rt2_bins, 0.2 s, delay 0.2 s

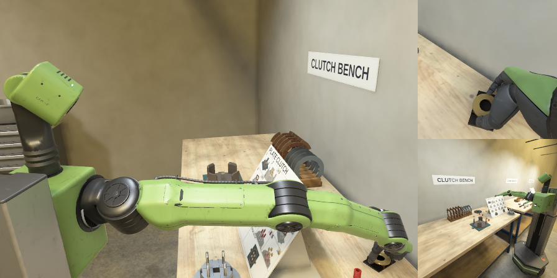R 360 -784 23, 29 19 -94, 58 -82 1, 31, tips 15 14 124, 15 78 125, 6 44 68, -10 40 60. Base. Camera -446 -488 646, 92 23 -32, 22 -97 -5

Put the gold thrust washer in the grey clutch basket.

0 129 128 143 129 127 140 211 128 127 128 128 129 128 128 128 127 128 128 128 128 128 128
